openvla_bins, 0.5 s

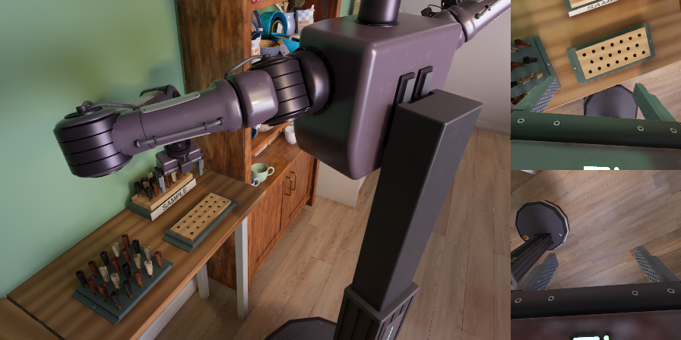R 608 -359 1155, -1 83 56, 79 -34 51, 110. L -214 26 999, -9 63 77, 81 -40 43, 108. Base. Camera 839, 1 -83 -56

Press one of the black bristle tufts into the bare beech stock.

127 128 127 128 128 128 255 59 188 127 102 204 189 74 128 128 128
